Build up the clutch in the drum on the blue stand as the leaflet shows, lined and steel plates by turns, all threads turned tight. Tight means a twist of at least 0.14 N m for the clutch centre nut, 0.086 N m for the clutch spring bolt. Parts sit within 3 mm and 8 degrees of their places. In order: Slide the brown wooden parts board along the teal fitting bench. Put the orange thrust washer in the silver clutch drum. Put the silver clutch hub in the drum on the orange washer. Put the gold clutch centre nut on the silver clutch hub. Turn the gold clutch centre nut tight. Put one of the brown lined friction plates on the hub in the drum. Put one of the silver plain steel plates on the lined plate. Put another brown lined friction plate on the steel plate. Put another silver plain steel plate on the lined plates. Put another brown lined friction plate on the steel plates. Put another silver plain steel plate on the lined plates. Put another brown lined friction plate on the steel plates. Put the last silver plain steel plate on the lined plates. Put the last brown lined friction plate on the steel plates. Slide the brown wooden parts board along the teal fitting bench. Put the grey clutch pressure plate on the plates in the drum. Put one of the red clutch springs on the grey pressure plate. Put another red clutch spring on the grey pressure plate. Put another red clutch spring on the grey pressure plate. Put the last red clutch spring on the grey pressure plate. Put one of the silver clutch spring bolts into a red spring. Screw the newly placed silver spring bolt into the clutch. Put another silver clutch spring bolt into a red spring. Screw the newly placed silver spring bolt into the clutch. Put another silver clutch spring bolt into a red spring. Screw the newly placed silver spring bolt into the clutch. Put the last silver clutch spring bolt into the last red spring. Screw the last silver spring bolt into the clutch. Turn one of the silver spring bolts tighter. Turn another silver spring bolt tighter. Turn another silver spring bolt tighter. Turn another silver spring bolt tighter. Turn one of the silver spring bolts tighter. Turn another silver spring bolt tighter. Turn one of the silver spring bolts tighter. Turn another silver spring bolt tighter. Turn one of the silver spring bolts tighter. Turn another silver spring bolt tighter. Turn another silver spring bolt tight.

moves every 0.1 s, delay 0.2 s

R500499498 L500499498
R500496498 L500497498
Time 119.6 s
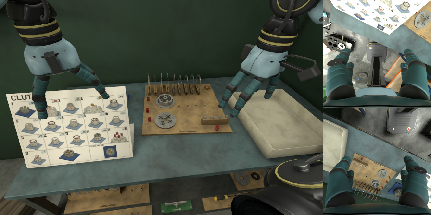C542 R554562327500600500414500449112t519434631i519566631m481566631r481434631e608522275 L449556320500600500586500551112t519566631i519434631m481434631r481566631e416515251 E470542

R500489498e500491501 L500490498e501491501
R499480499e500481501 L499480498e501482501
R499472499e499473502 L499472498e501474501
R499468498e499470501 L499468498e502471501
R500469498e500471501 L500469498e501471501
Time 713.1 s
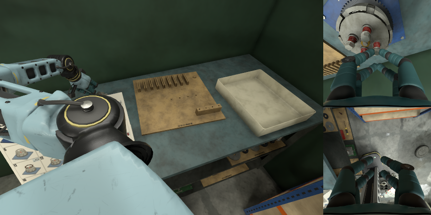C549 R615592227500600500525500403015t519484631i519515631m481516631r481484631e597549153 L412629393518593532414499551007t519511630i519488631m481495628r481506628e407554302 E558549

L503499492501585498500
L502499491501584498500t500482491i500531481m500523485r500477486
L500498491500584499500
L498498491500584499500
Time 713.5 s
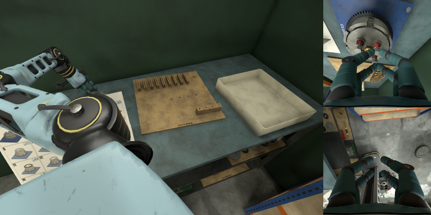C549 R615590227500600500525500403015t519484631i519515631m481516631r481484631e597548154 L414628391537592509475500597006t519511630i519488631m481495628r481505628e412560315 E558549

L496498491500584499500
L495498493500584500500
L493498494499584500500
L492498495499584501500
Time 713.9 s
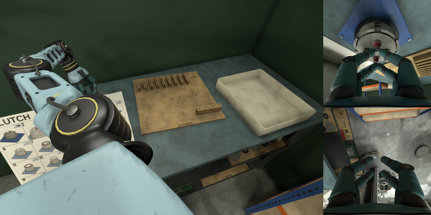C549 R615590227500600500525500403015t519484631i519515631m481516631r481484631e597548153 L413628387532592477560499580006t519511630i519489630m481495628r481505628e424560332 E558549

L492498497499584500500e503493503
L492498498499583500500e489493490
L492498500499583500500e481494481
L492498502500583500500
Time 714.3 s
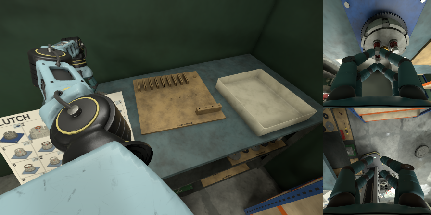C549 R615591226500600500525500403015t519484631i519515631m481516631r481484631e596548153 L410628385502592461600500504006t519511630i519489630m481495628r481505628e427558334 E558549

L493498504500583500500
L495498505500581500500e474488468
L496498505500575500500t500487494i500522489m500517491r500484491e476489469
L498498504500555500500t500496499i500507498m500505498r500495498e482493475
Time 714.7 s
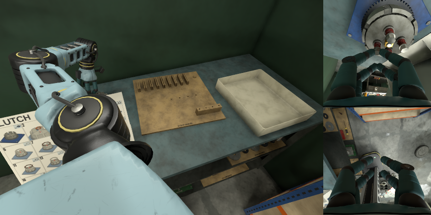C549 R615591226500600500525500403015t519484631i519515631m481516631r481484631e597548153 L407629387471592474566500425006t519511630i519489630m481495628r481505628e419555327 E558549

L499498502500533500500t500501500i500499500m500499500r500501500
L499498500500515500500t500503500i500497500m500497500r500503500
Lt500504500i500496500m500496500r500504500
hold
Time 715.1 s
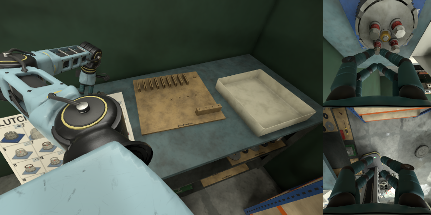C549 R615591227500600500525500403015t519484631i519515631m481516631r481484631e597549153 L407628389461592494514500401010t519513630i519487631m481494629r481507629e415553321 E558549

Lt500502500
Li500498500m500494501r500505501
Lt499501501m500493502r500506502
L500500498500495500500t499502501i500498500m500493502r500507502
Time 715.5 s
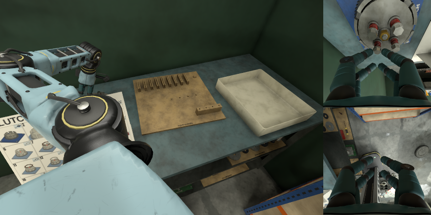C549 R616591227500600500525500403015t519484631i519515631m481516631r481484631e597548153 L407628389461592495511500401017t519516630i519483631m481490629r481511629e415553320 E558549

L501500496500475500500m500495502
L501500495500454500500m500496501
L503500494500437500500r500502501e522510529
L504500494500429500500e524513529
